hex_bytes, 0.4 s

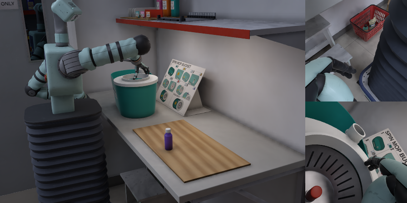R -89 420 1839, 0 100 0, 50 0 87, 81, tips 13 -32 89, 18 112 88, 3 112 90. L -475 731 1893, -39 77 -51, -87 -49 -7, 81, tips 13 10 103, 18 -89 104, 3 -90 105. Base. Camera 1501, -1 29 96, 100 5 0

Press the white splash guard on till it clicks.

8087FE82C80080080000080080080080B7DE81C80C7EC810800804802800800800000800800800800800800800800800800800800
